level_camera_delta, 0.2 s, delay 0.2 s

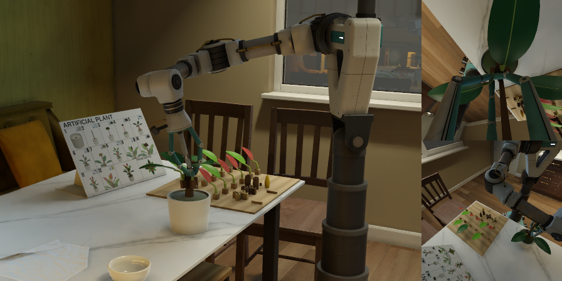R -53 509 1811, 26 96 8, -5 -7 100, 3, tips 0 -7 199, 8 5 199, -7 4 199. Base. Camera 698, 0 22 98, 100 -1 0

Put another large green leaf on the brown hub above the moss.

R500509500500500500497t501509497i486490493m510495496 B500500500
